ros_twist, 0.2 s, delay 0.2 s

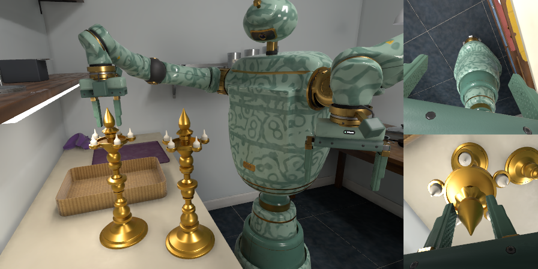R 581 -118 366, -1 1 -100, -88 48 1, 41. L 257 365 284, -1 -1 -100, 57 -82 0, 110. Base. Camera 741 592 523, -53 -80 -28, -83 56 -3

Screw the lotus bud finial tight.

right_twist: {linear: {x: -0.001, y: -0.002, z: -0.001}, angular: {x: 0.00, y: 0.03, z: 2.07}}
right_gripper: {position: 0.041}
left_twist: {linear: {x: 0.000, y: 0.000, z: 0.000}, angular: {x: 0.00, y: 0.00, z: 0.00}}
left_gripper: {position: 0.110}
cmd_vel: {linear: {x: 0.000, y: 0.000}, angular: {z: 0.00}}
